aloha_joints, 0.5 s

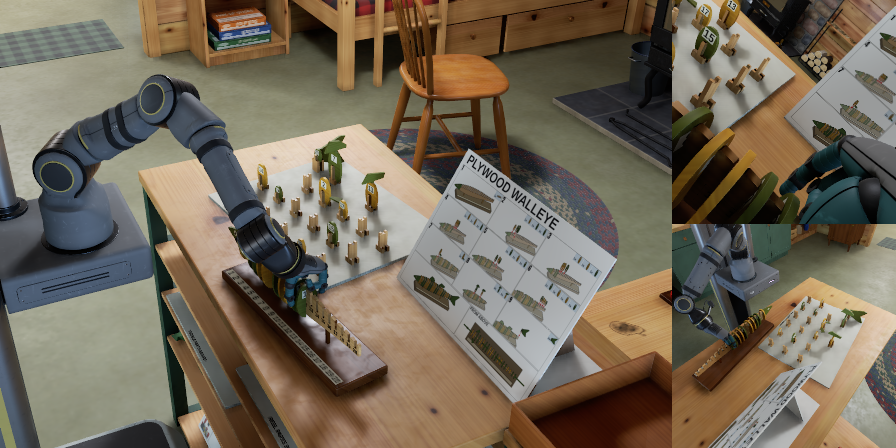R joints 32 51 -41 85 76 72 -106, 394 -354 85, 0 14 -99, 99 15 2, 36, tips 13 6 105, 13 72 105, 5 37 60. Torso joints 581. Base. Camera -118 -1549 1059, 36 76 -53, 90 -43 0
[0.561, 0.881, -0.708, 1.482, 1.335, 1.248, -1.844, 0.45, 0.013, 0.006, 0.105, 0.013, 0.072, 0.105, 0.005, 0.037, 0.060, 0.581, 0.000, 0.000, 0.000]

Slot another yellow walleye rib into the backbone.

[0.534, 0.809, -0.734, 1.487, 1.282, 1.287, -1.801, 0.40, 0.013, 0.008, 0.105, 0.012, 0.068, 0.105, 0.005, 0.036, 0.063, 0.581, 0.000, 0.000, 0.000]
